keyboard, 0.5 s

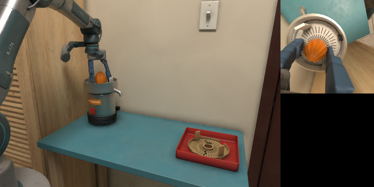R -222 225 987, 0 100 1, -92 1 -38, 66. Camera 439, 0 28 96, 100 0 0

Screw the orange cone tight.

> d24 s17 q57
